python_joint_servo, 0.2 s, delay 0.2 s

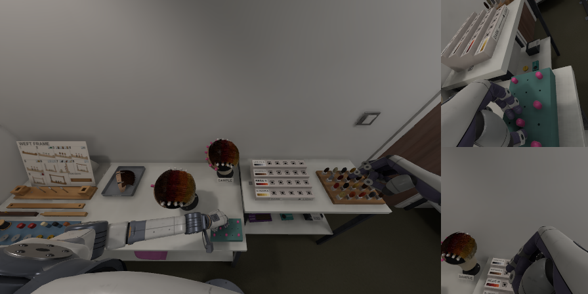R joints 76 102 -80 131 105 -23 24, 439 -284 522, 18 62 -76, 96 5 26, 0, tips 21 44 81, 18 48 125, 6 44 75, -10 40 66, -22 39 59. L joints 16 38 -70 97 12 -31 26, 373 78 53, 3 -4 -100, -69 73 -5, 23, tips 15 -28 125, 24 -66 125, 6 -66 125, -10 -40 66, -21 -39 60. Torso joints 892. Base. Head 13 44. Camera 130 19 858, 70 17 -70, 23 -97 0
right.servo_j([1.326, 1.785, -1.393, 2.294, 1.838, -0.400, 0.425])
right.gripper.move(0.000)
right.move_thumb(0.021, 0.044, 0.081)
right.move_index(0.018, 0.048, 0.125)
right.move_middle(0.006, 0.044, 0.075)
right.move_ring(-0.010, 0.040, 0.066)
right.move_little(-0.022, 0.039, 0.059)
left.servo_j([0.276, 0.665, -1.217, 1.695, 0.216, -0.536, 0.449])
left.gripper.move(0.023)
left.move_thumb(0.015, -0.028, 0.125)
left.move_index(0.024, -0.066, 0.125)
left.move_middle(0.006, -0.066, 0.125)
left.move_ring(-0.010, -0.040, 0.066)
left.move_little(-0.021, -0.039, 0.060)
torso.move(0.892)
base.move(0.000, 0.000, 0.000)
head.move(0.233, 0.769)

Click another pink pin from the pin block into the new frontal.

right.move_index(0.017, 0.048, 0.125)
right.move_middle(0.006, 0.043, 0.075)
left.servo_j([0.271, 0.659, -1.215, 1.683, 0.209, -0.525, 0.449])
left.gripper.move(0.020)
left.move_thumb(0.015, -0.031, 0.124)
left.move_index(0.024, -0.064, 0.126)
left.move_middle(0.006, -0.063, 0.125)
left.move_ring(-0.010, -0.040, 0.065)
base.move(0.000, 0.000, -0.001)
